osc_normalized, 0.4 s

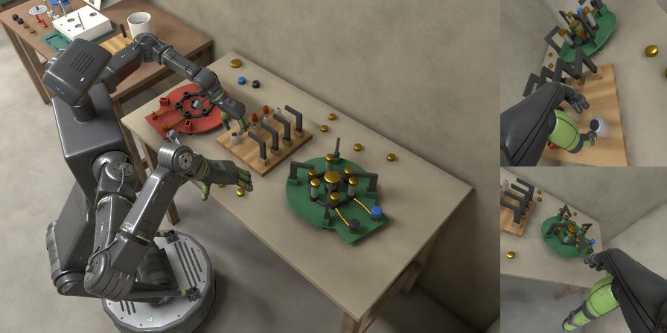R 298 -360 1154, 1 1 -100, 100 -1 1, 96, tips 15 -12 123, 21 106 124, 4 106 125, -13 107 122, -28 104 102. L 486 69 918, 1 0 -100, -68 73 -1, 40, tips 15 -19 124, 24 -74 125, 6 -75 125, -10 -40 66, -21 -39 59. Base. Camera 113 -1066 2082, 23 61 -76, 91 -41 -6

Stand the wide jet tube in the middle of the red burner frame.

[0.000, 0.000, 0.000, 0.000, 0.000, 0.000, -1.00, 0.000, 0.000, 0.000, 0.000, 0.000, 0.000, 0.000, 0.000, 0.000, 0.000, 0.000, 0.000, 0.000, 0.000, 0.000, -0.025, 0.029, -0.184, 0.000, 0.000, 0.000, 0.28, -0.001, -0.033, 0.000, 0.000, 0.026, 0.000, 0.000, 0.026, 0.000, 0.000, 0.000, 0.000, 0.000, 0.000, 0.000, 0.000, 0.000, 0.000]
